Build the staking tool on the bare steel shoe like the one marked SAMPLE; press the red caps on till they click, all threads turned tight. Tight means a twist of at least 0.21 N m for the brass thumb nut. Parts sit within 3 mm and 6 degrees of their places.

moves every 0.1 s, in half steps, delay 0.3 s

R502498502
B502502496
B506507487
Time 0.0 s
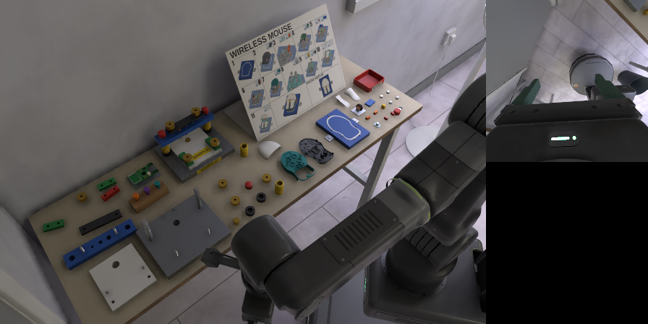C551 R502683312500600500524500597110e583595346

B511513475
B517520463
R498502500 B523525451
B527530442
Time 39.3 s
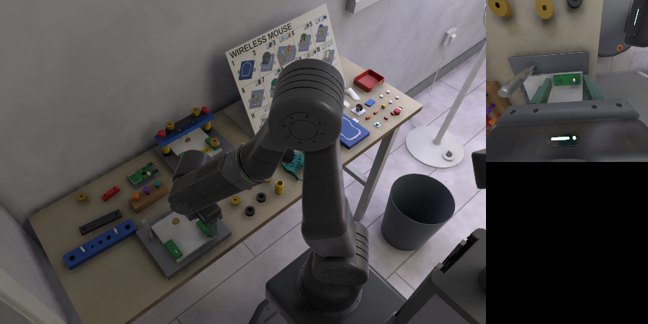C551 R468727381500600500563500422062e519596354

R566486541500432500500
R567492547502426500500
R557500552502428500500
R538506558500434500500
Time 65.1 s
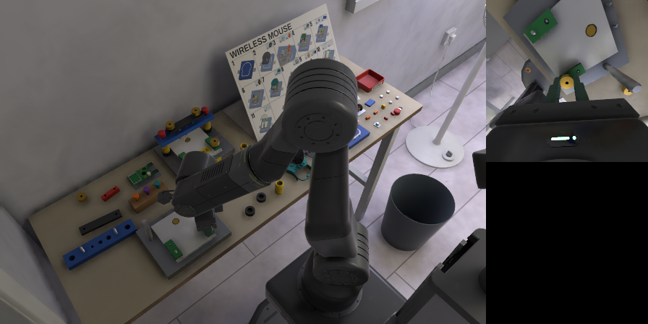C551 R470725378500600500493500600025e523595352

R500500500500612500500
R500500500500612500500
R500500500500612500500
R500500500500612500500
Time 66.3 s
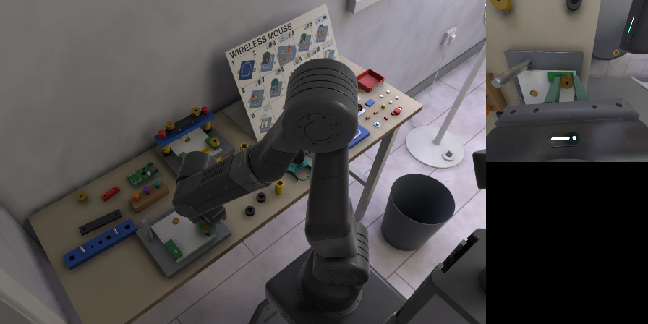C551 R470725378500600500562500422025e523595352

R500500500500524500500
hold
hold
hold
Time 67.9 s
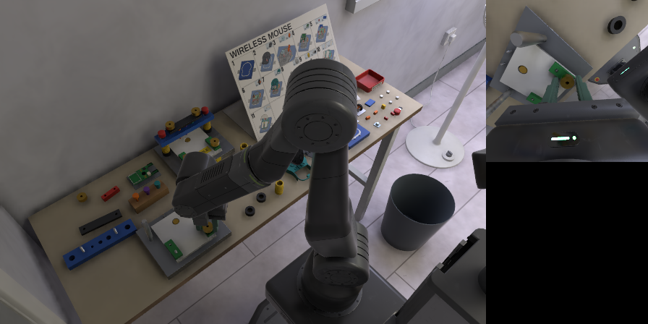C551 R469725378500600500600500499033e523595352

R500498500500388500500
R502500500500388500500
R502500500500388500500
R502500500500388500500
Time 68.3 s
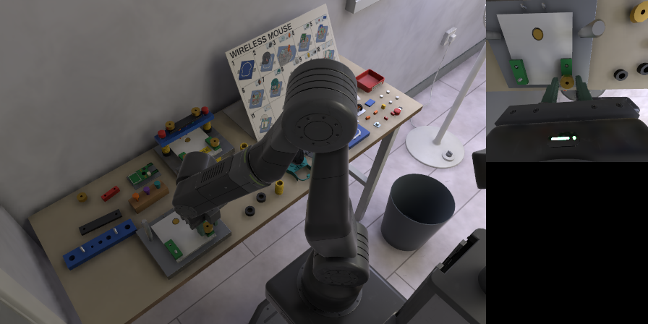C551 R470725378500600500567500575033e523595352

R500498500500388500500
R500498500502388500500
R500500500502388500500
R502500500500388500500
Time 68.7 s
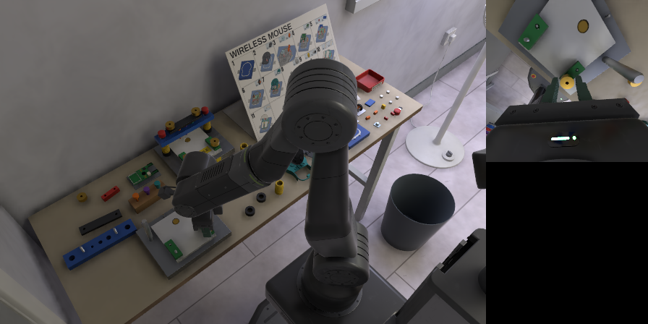C551 R470725378500600500499500600033e523595352

R502500500500388500500
R502500500500388500500
R502500500500388500500
R500498500500388500500
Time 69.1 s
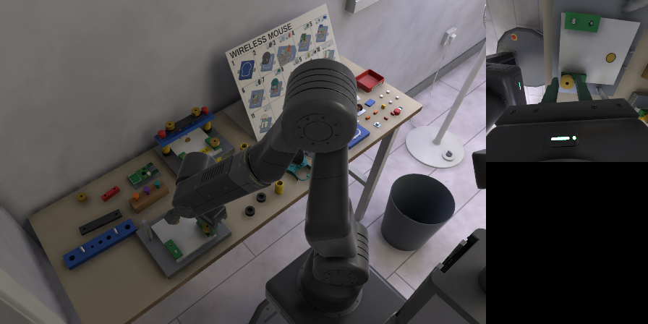C551 R470725378500600500418500557033e523595352

R500498500500388500500
R502500500500388500500
R502500500500396500467
R502500500500436500500
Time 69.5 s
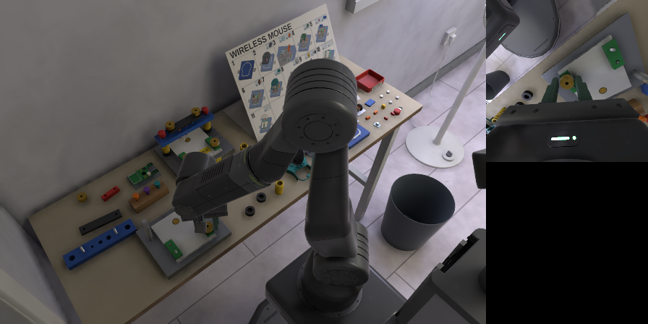C551 R470725378500600500403500476033e523595352

R500498500500478500500
hold
R500500500
hold
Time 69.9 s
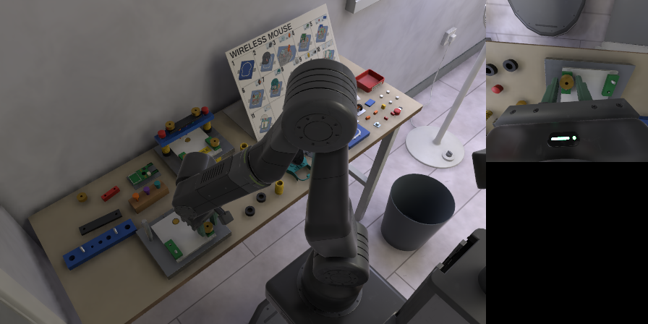C551 R470725378500600500433500425032e523595352

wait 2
R500500500500544500500
R500500500500590502500
R500500500500606502500
R500500500500608500500
R500500500500608500500
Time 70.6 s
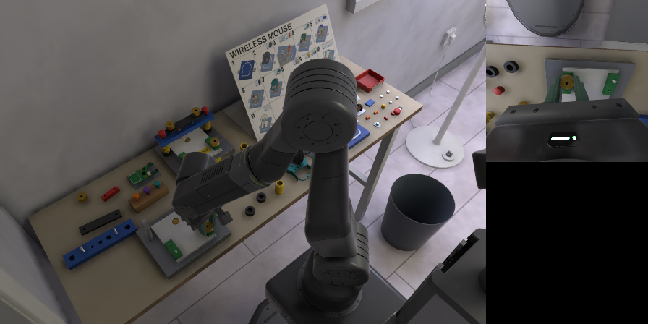C551 R470725378500600500424500435025e523595352

R500500500500608500500
R500500500500608500500
R502500500500608500500
R502500500500608500500
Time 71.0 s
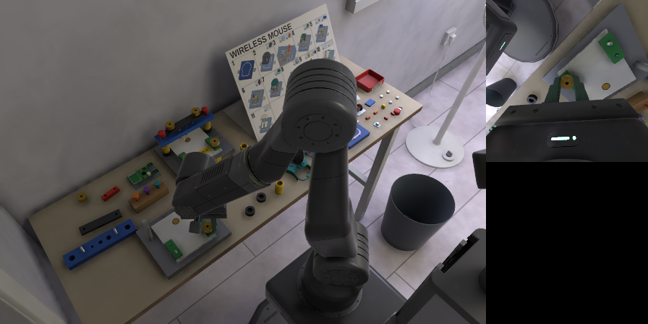C551 R470725378500600500400500500025e523595352

R502500500500608500500
R502500500500608500500
R502500500500606500500
R502500500500606500500
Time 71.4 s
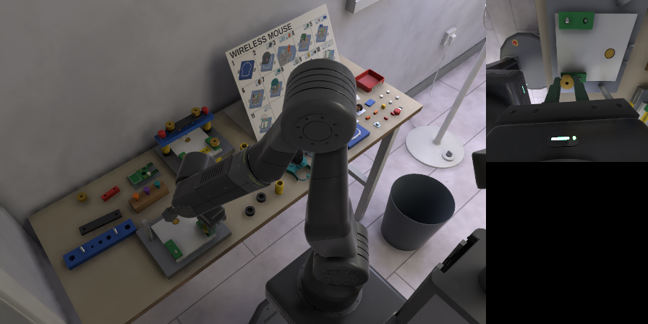C551 R470725378500600500439500579025e523595352

R502500500500608500500
R502500500500608500500
R502500498500608500500
R502500498500608500500
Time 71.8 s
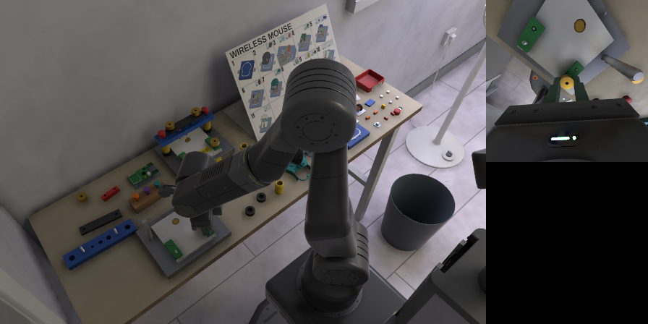C551 R470725378500600500515500599025e523595352

R502500498500608500500
R502500498500608500500
R502500498500608500500
R500500498500608500500
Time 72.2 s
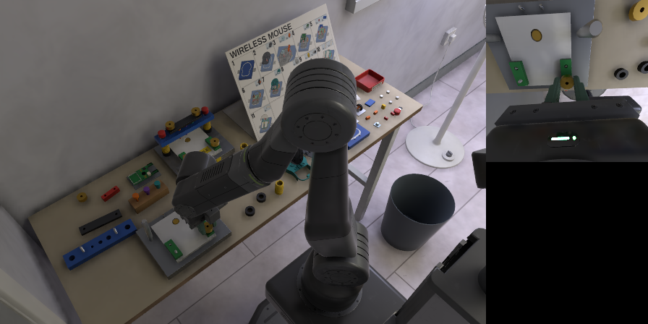C551 R470725378500600500576500565025e523595352

R500500498500608500500
R500500498500606500500
R500500498500606500500
R500500498500608500500
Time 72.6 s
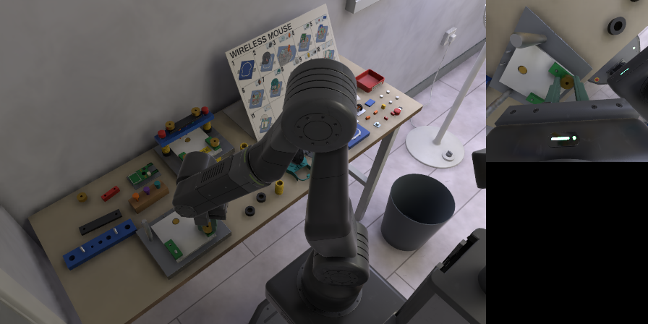C551 R470725378500600500599500489025e523595352

R500500498500600500510
R500500498500562500508
R500500500500522500500
hold
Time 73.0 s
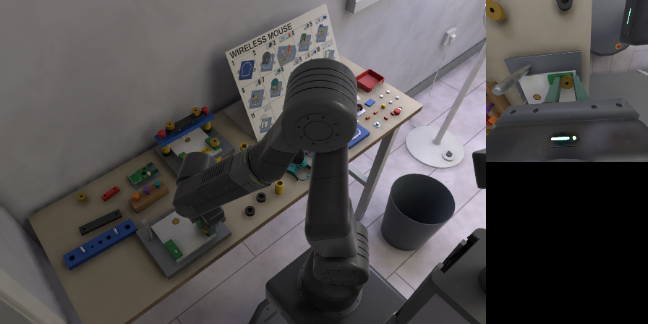C551 R470725378500600500561500421025e523595352

R500500500500492500500
R500500500500456500500
R500498500500418500500
R502498500500400500500
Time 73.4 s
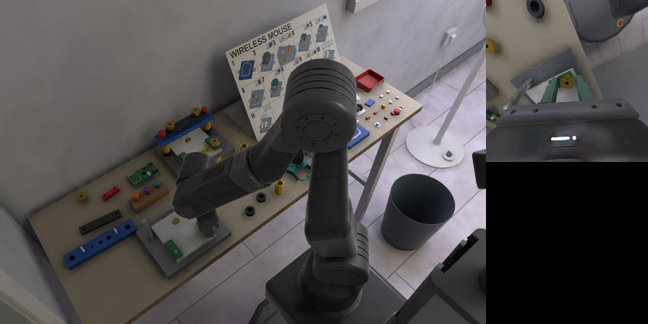C551 R470725378500600500527500404035e523595352

R502498500500396500500
R502500500500396500500
R500500500500396500500
R500498500500396500500
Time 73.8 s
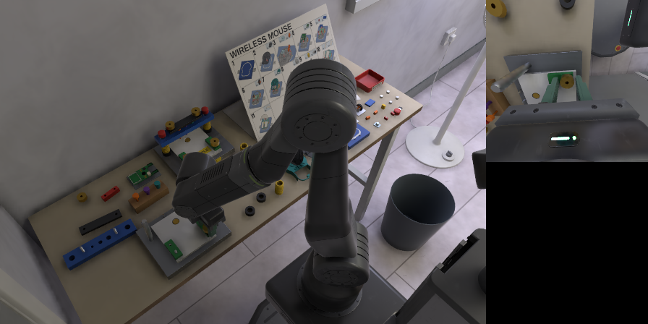C551 R470725378500600500571500430033e523595352

R502498500500396500500
R502498500500396500500
R502500500500396500500
R500500500500396500500
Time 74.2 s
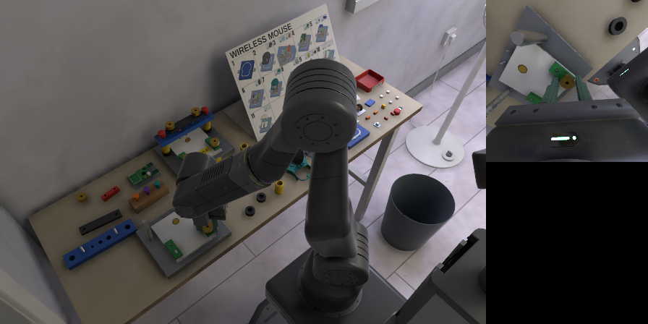C551 R469725378500600500600500501033e523595352

R500500500500404498467
R502498500500440500500
R502498500500478500500
hold
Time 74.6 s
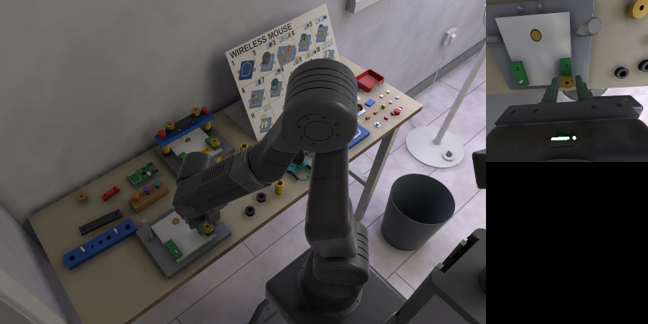C551 R470725378500600500577500564033e523595352

hold
hold
hold
R500498500500530500500
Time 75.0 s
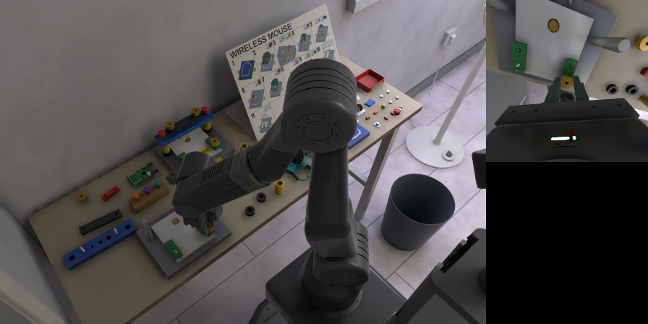C551 R470725378500600500548500587025e523595352

R500498500500560500500
R500498500500568500500
R500498500500566500500
R500498500500558500500
R500498500500546500500
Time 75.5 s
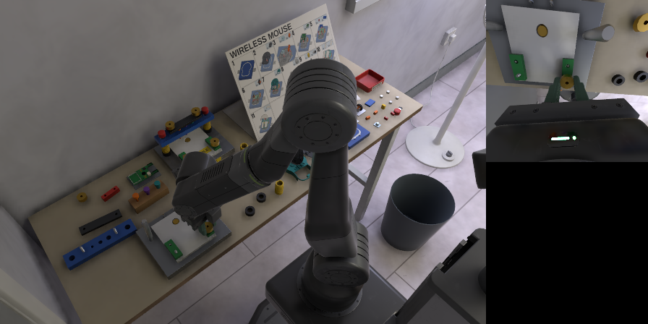C551 R470725378500600500567500575025e523595352

R500498500500540500500
R500498500500540500500
R500498500500540500500
R500498500500540500500
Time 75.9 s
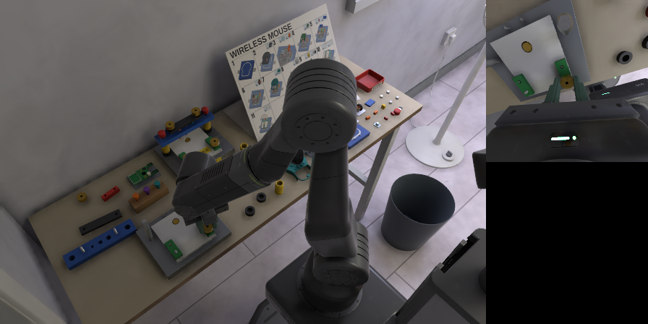C551 R470725378500600500593500537025e523595352

R500498500500540500500
R500498500500542500500
R500498500500542500500
R500498500500542500500
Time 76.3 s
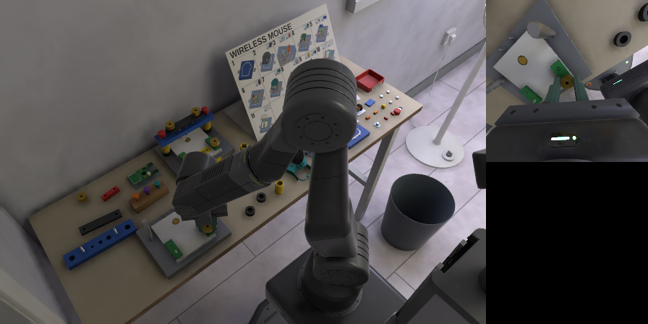C551 R470725378500600500600500507025e523595352

R500498500500542500500
R500498500500540500500
R500498500500532500500
R500498500500522500500
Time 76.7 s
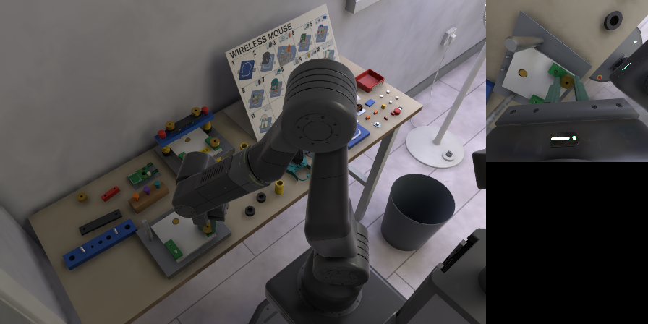C551 R470725378500600500597500477025e523595352

R500498500500518500500
R500498500500518502500
R500498500500518502500
R502498500500518500500
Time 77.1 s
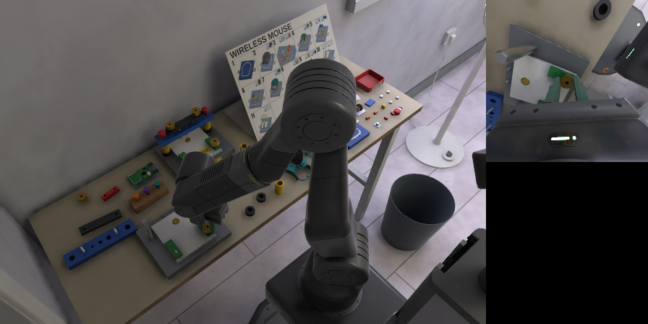C551 R470725378500600500592500460025e523595352

R502498500500518500500
R502498500500518500500
R502498500500518500500
R502498500500516500500
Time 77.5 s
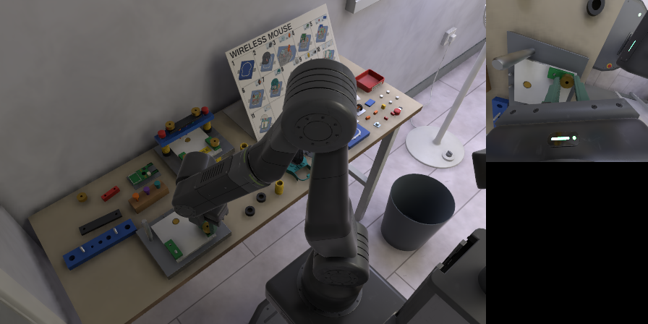C551 R470725378500600500587500452026e523595352

R502498500500516500500
R502498500500516500500
hold
hold
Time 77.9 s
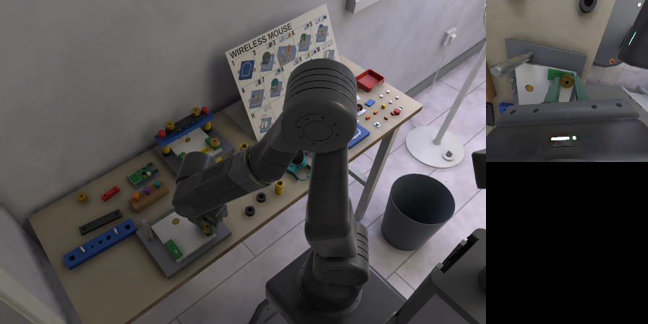C551 R470725378500600500581500442027e523595352

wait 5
R504498500500502500510
R504498500500502500509
hold
hold
hold
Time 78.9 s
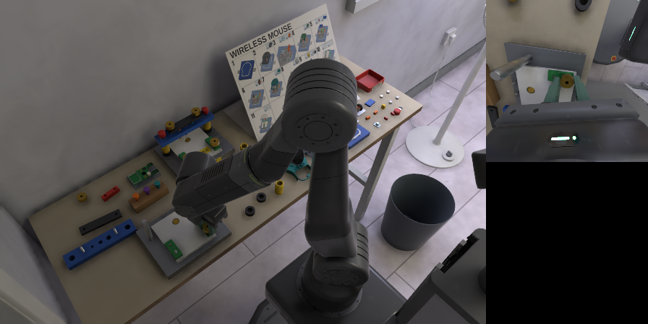C551 R470725378500600500578500437027e523595352

hold
R500492500
R500478500
R507468507500498500500
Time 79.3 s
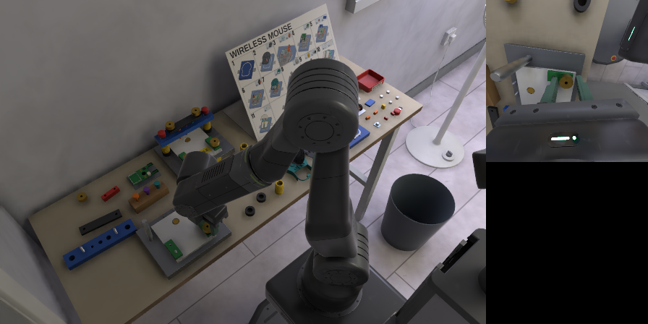C551 R470725378500600500578500437036e523595352

R518466520500494500500
R536474540500486500508
R557486565500478500500
R572496580500472500500
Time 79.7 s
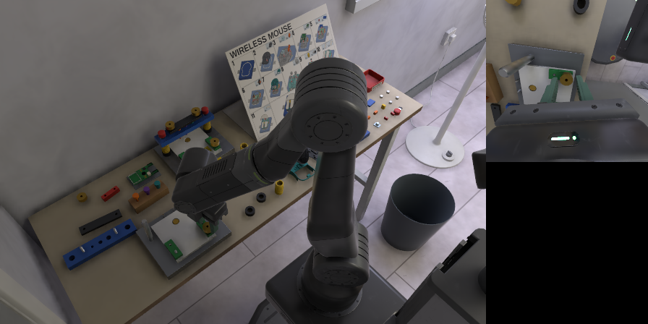C551 R470721379500600500578500437036e527594351

R579502589502468500500
R581506591502468498500
R583506591502468498500
R581508589500468498500
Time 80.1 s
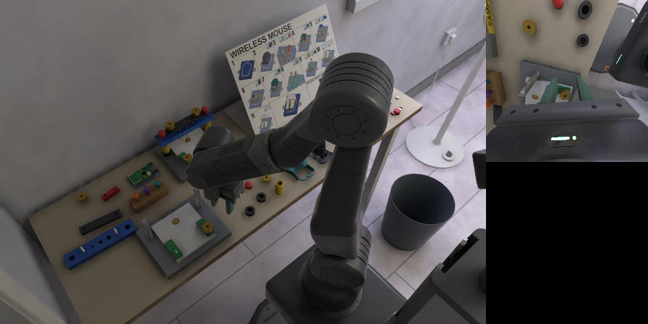C551 R481717391499600499586500450043e534593353

R577510587500468500500
R566516576502472500500
R550526558502480498500
R530530535502488498500
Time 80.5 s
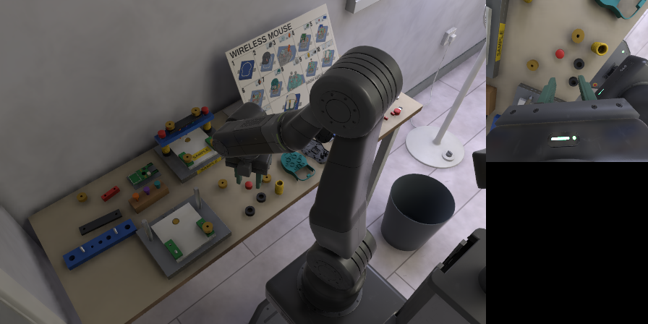C551 R499719411500600499596500472044e535594358

R514530518502494498500
R506522505
hold
hold
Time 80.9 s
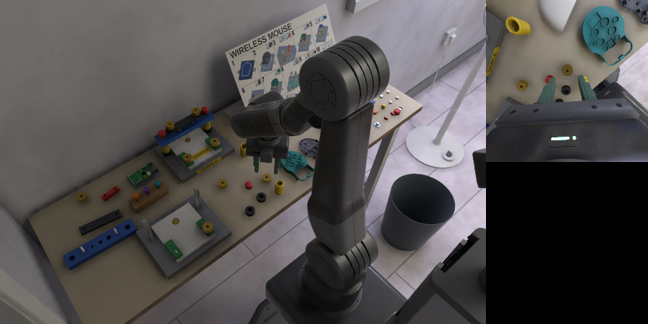C551 R510724424499600499599501487044e533595367

hold
hold
hold
hold
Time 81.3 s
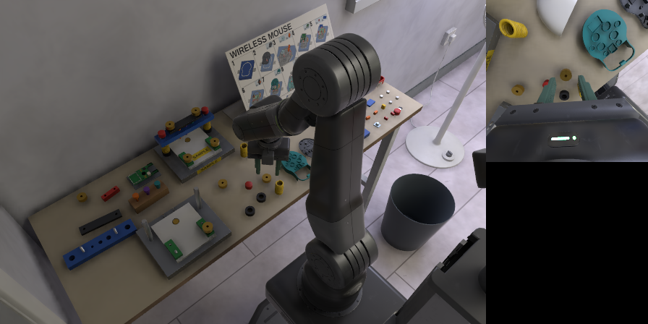C551 R511726424500600500599500488044e531596370

hold
R498500498
hold
R500500500
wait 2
R500508500
R500518500
R500530500
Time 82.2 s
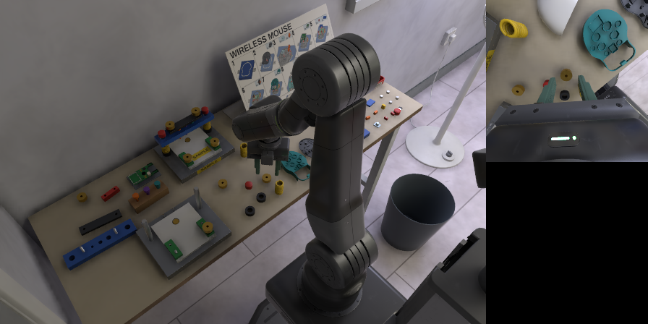C551 R511727424500600500599500488044e531596370

R500536500
R500528500
R502518498
hold
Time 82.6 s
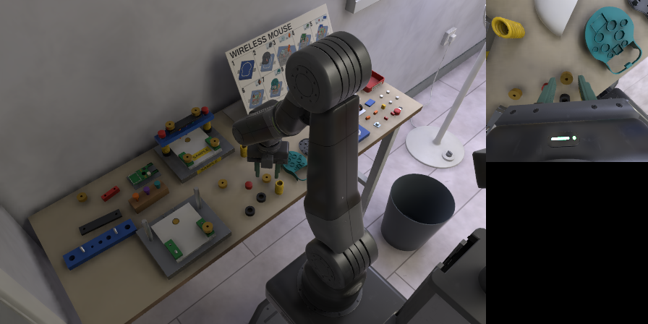C551 R510731424500600500599500488044e529597373

hold
hold
R500500500500500500460
R500500500500500500460
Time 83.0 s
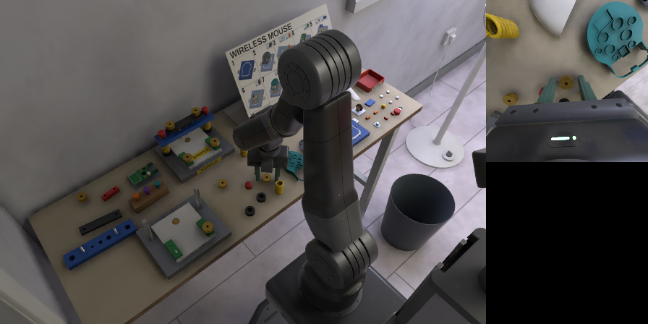C551 R511735424500600500599500488044e526599376

R500500500500500500460
hold
R500498498
R500498498500500500471
hold
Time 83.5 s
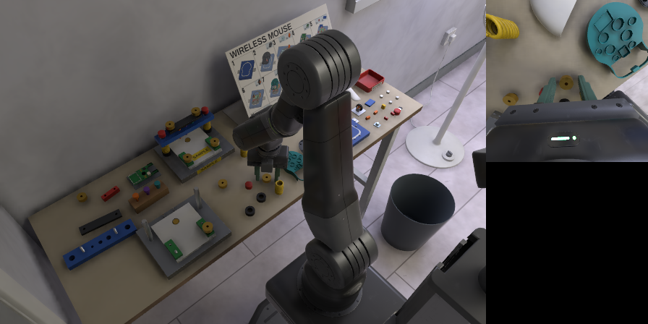C551 R510735425500600500599500488044e526599377

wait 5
R500480500
R498458498500498500500
R491438489500490500500
R482430478500480500500
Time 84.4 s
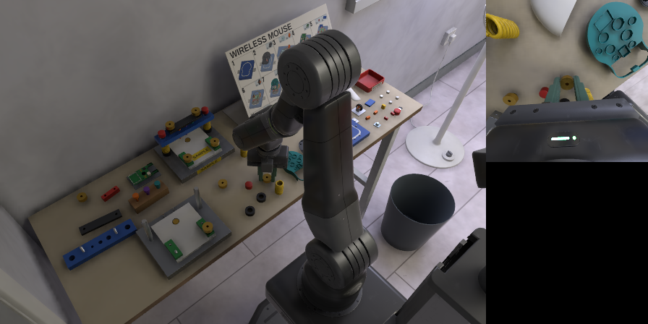C551 R510735424500600500599500488025e526599377

R468440464500466500500
R453456451500454500500
R438476437500440500500
R428488426500428500500
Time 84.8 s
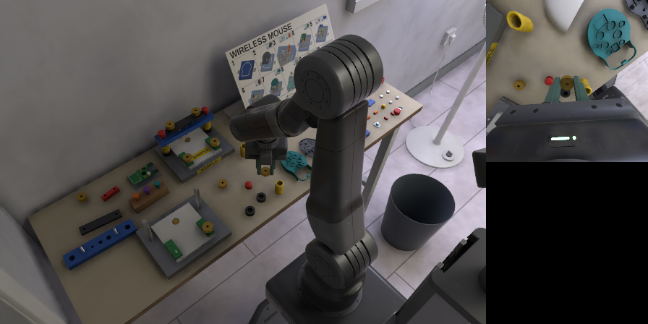C551 R508723422500600500600500496025e533595366

R424496421498424500500
R424498419498424502500
R422500421498422502500
R422500421498422502500
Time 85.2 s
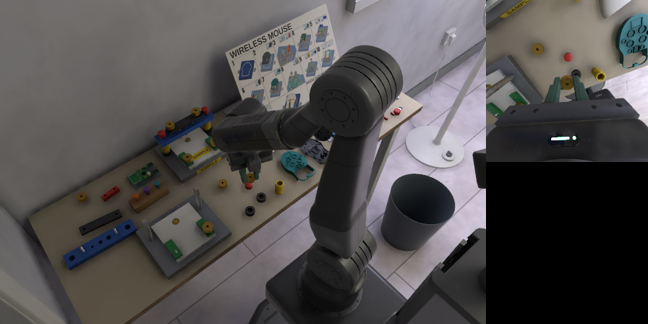C551 R496717409501600501592499539025e536593357

R422500421498422500500
R422498419500422500500
R422498419500422502500
R424500421498424502500
